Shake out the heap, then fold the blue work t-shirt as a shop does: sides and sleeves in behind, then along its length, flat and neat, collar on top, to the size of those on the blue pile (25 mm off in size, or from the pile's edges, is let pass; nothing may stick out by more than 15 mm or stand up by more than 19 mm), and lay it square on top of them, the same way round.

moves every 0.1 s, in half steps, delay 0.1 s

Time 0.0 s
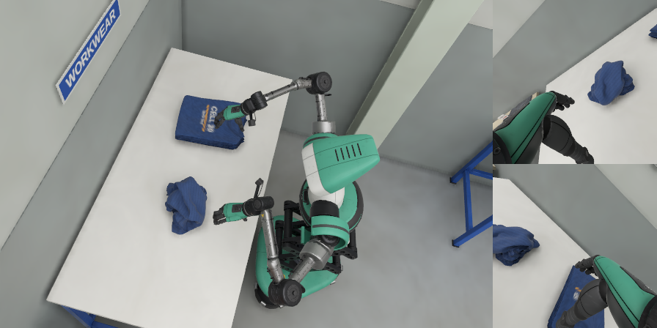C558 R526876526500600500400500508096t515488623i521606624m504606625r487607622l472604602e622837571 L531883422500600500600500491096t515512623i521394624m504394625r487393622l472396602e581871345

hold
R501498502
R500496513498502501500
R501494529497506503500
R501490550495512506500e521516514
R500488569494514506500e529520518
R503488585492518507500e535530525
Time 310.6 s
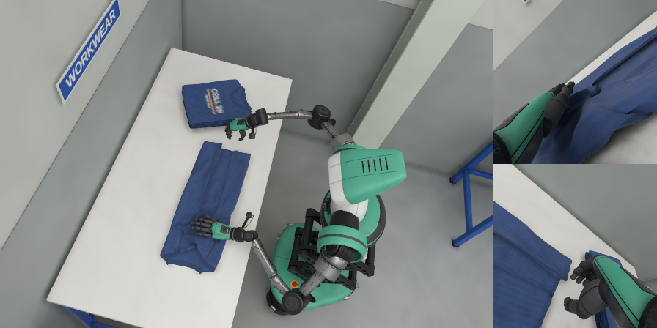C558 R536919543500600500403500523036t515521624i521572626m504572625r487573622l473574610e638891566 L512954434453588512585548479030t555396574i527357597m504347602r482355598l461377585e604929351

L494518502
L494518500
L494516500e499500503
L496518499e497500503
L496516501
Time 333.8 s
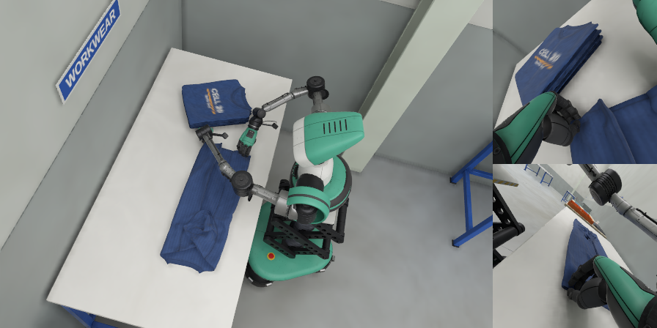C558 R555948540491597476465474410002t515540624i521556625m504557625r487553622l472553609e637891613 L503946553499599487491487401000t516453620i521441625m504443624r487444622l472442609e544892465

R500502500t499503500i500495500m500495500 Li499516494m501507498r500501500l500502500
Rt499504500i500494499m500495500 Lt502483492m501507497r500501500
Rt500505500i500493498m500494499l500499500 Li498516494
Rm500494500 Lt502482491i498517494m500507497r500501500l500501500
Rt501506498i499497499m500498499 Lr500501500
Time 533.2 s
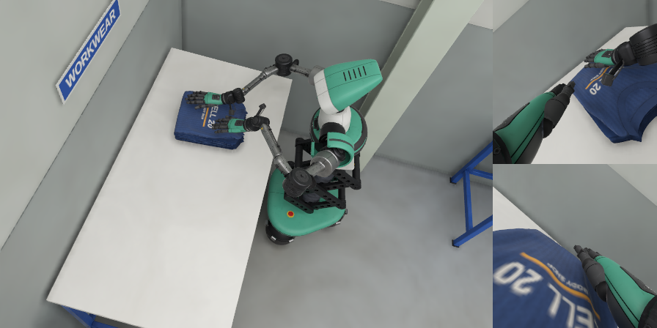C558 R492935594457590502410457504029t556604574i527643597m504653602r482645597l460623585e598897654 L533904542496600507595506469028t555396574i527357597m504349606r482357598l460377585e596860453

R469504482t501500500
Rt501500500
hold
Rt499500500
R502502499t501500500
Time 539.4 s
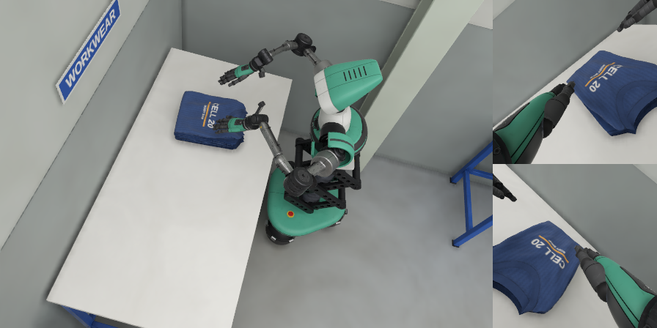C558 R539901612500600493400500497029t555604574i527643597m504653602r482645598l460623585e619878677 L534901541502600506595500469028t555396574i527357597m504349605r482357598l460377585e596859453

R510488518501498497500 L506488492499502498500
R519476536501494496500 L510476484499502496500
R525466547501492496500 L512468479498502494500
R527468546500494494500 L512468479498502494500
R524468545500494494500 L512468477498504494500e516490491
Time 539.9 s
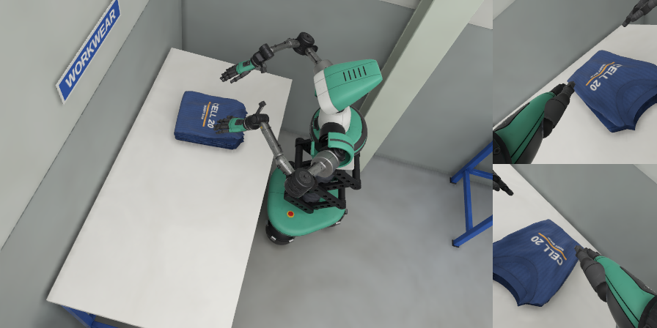C558 R542898617503600493400502494029t555604574i527643597m504653602r482645598l460623585e623878679 L536898538505600506595497468028t555396574i527357597m504349605r482357598l460377585e598858452

R524470545500494494500 L510470478498504494500
R524470545500492494500 L510470478496502495500
R524470545502494493500 L512470477496502495500
R524468545500494494500 L512468479498502492500
R523470541500494494500 L511470480
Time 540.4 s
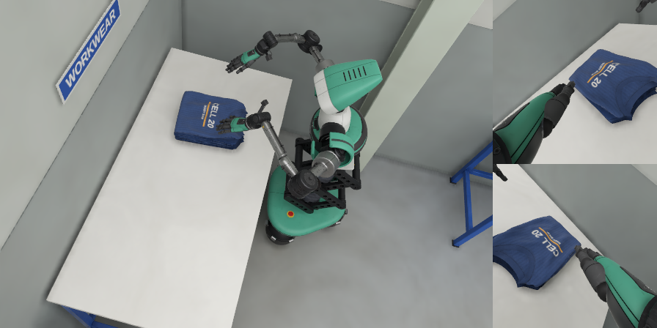C558 R548890628508599494401508489029t555604574i527643597m504653602r482645598l460623585e630876682 L539890533509600504594493466028t555396574i527357597m504349605r482357598l460377585e601857450

R515482529 L507480487499502496500
R505492511
Re502490499
hold
hold
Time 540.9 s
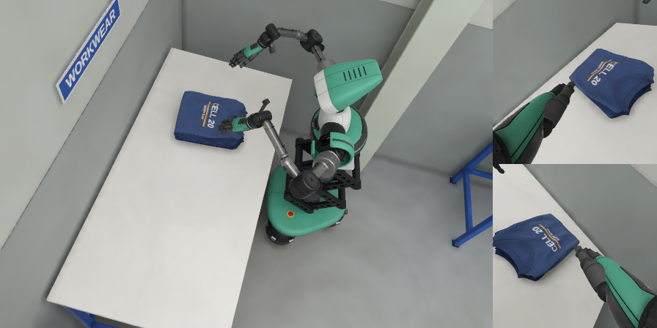C558 R552886634511599494402510486029t555604574i527643597m504653602r482645598l460623585e632875683 L540886530512599503593490465028t555396574i527357597m504349605r482357598l460377585e602856449

hold
hold
Rr500501498l500501498
Rt511492504i499495505m500498502
Rt523468521i497488512m500488511r501497503l500500499
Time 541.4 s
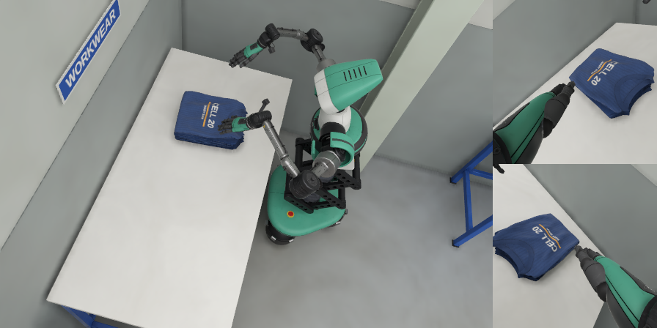C558 R551886634511599494402510486029t555604574i527643597m504653602r482645598l460623586e633874683 L540886530512599503593489465028t555396574i527357597m504349605r482357598l460377585e602856449

Rt514438538i496473521m500471519r503484513l503496505
Rt480415545i496473519m500467518r504476517l507489511
Rt442414530m500472511r504472516l509487512
Ri498489506m500483505r502483508l507491508
Rt471472500i499492504m500489502r501487505l504495504
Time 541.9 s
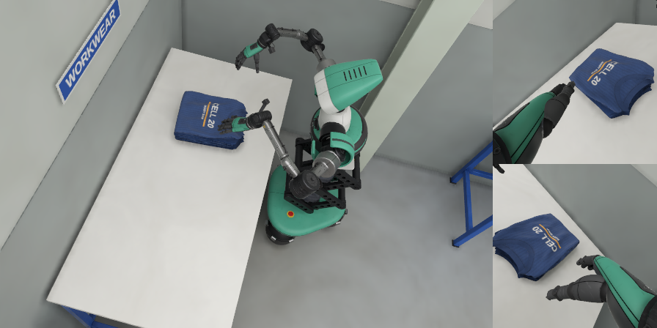C558 R551886634511599494402510486093t538506626i522612621m504615624r487616619l468610598e633874683 L540886530512599503593490465028t555396574i527357597m504349605r482357598l460377585e602856449

Rt490489497l502495503
Rt494496498l502497502
Lt502501501i499500501m500497496
Rl501499501 Lt516514509i498507508m500502501r500501502
Rl500500501 Lt523541526i496517516m500515511r501507508l501502503
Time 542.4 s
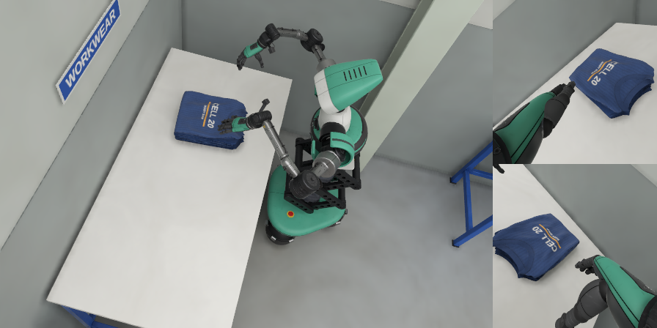C558 R551886634511599494402510486096t516488623i521606624m504607625r488607622l472605602e633874683 L540886530512599503593490465029t557397575i527357598m504349605r482357598l460377585e602856449

Lt506570542i496526521m500529517r503520517l504506507
Lt466588543i496525517m500534515r504524517l509513513
Lt445576526m500528508r504522512l510514513
Lt451547508i499513506r502516507l507509508
Lt473524498r501512504l503504503
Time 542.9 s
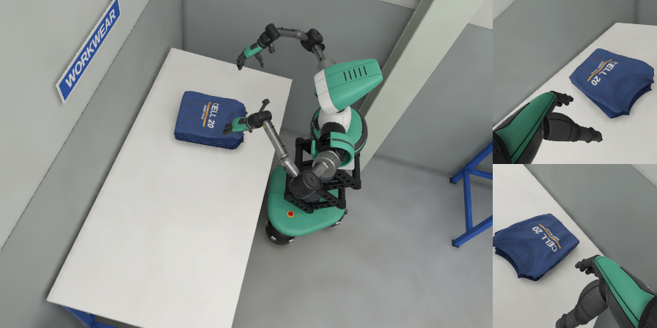C558 R551886634511599494402510486096t515488623i521606624m504607625r488607622l472603603e633874683 L540886530512599503593490465093t534497626i521389622m504389625r487384618l470390599e602856449

Lt488510497m500502500l502504503
Lr500503501
hold
Lt499500500
hold
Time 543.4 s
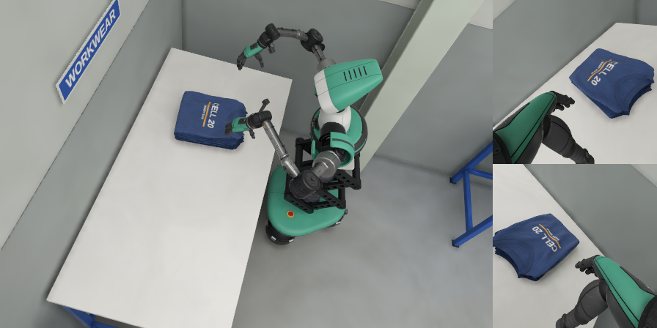C558 R551886634511599494402510486096t515488623i521606624m504607625r488607622l472603603e633874683 L540886530512599503593490465096t515513623i521394624m504393625r487393621l472396602e602856449

hold
hold
hold
hold
hold
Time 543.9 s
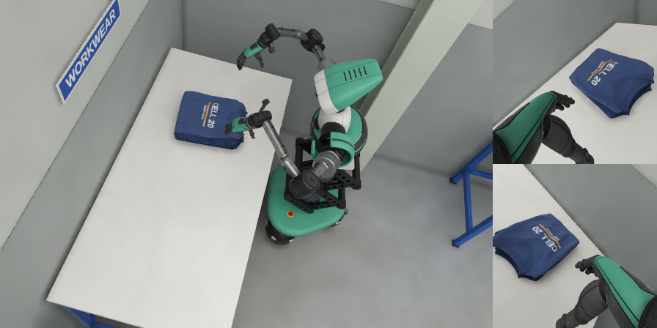C558 R551886634511599494402510486096t515488623i521606624m504607625r488607622l472603603e633874683 L540886530512599503593490465096t515512623i521394624m504393625r487393621l472396602e602856449

hold
hold
hold
hold
hold
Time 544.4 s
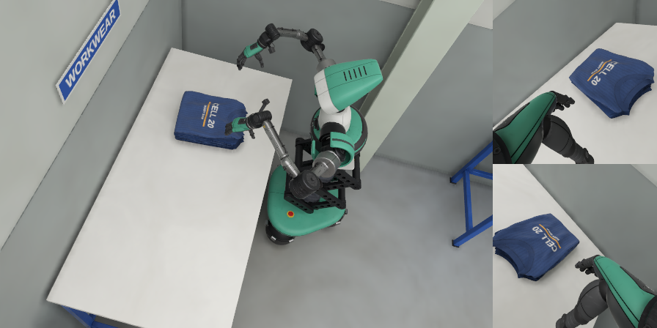C558 R551886634511599494402510486096t515488623i521606624m504607625r488607622l472603603e633874683 L540886530512599503593490465096t515512623i521394624m504393625r487393621l472396602e602856449

done
